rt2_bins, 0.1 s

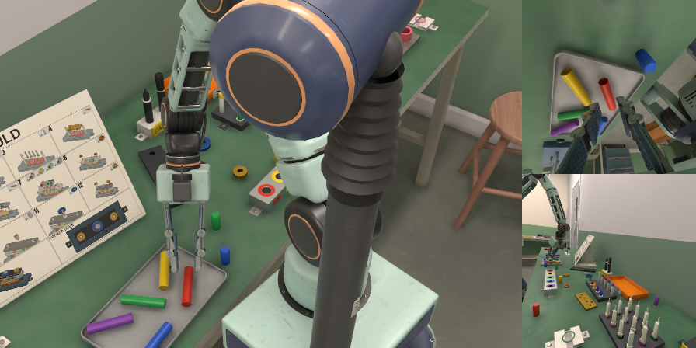R 309 60 64, -37 38 -85, -71 -71 -1, 31. Base. Camera -313 525 1051, 48 -52 -70, -73 -68 1

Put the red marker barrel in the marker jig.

0 128 128 122 128 128 128 197 128 128 128
